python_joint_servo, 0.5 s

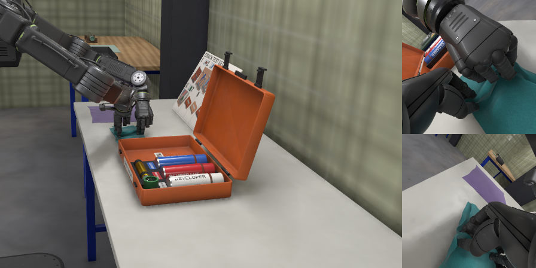R joints 56 24 -92 86 79 -37 -31, 440 33 12, 1 2 -100, 6 100 2, 0, tips 13 23 104, 20 36 103, 5 36 104, -8 35 48, -18 34 43. L joints 53 20 -74 62 94 -56 -69, 521 27 14, 0 -2 -100, 7 100 -2, 0, tips 13 -28 105, 21 -39 105, 5 -39 105, -8 -33 50, -18 -33 44. Torso joints 812. Base. Camera 171 -1683 607, 31 89 -32, 95 -31 5
right.servo_j([0.986, 0.424, -1.614, 1.495, 1.379, -0.654, -0.546])
right.gripper.move(0.000)
right.move_thumb(0.013, 0.023, 0.104)
right.move_index(0.020, 0.036, 0.103)
right.move_middle(0.005, 0.036, 0.104)
right.move_ring(-0.008, 0.035, 0.048)
right.move_little(-0.018, 0.034, 0.043)
left.servo_j([0.918, 0.350, -1.287, 1.078, 1.648, -0.981, -1.203])
left.gripper.move(0.000)
left.move_thumb(0.013, -0.028, 0.105)
left.move_index(0.021, -0.039, 0.105)
left.move_middle(0.005, -0.039, 0.105)
left.move_ring(-0.008, -0.033, 0.050)
left.move_little(-0.018, -0.033, 0.044)
torso.move(0.812)
base.move(0.000, 0.000, 0.000)

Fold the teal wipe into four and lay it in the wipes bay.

right.servo_j([1.025, 0.453, -1.610, 1.569, 1.366, -0.683, -0.485])
right.move_thumb(0.015, 0.046, 0.096)
right.move_index(0.016, 0.028, 0.099)
right.move_middle(0.003, 0.027, 0.099)
right.move_ring(-0.009, 0.035, 0.047)
right.move_little(-0.018, 0.035, 0.043)
left.servo_j([0.943, 0.388, -1.284, 1.167, 1.634, -1.003, -1.130])
left.move_thumb(0.015, -0.054, 0.094)
left.move_index(0.015, -0.027, 0.099)
left.move_middle(0.004, -0.029, 0.098)
left.move_ring(-0.008, -0.034, 0.048)
left.move_little(-0.018, -0.035, 0.042)
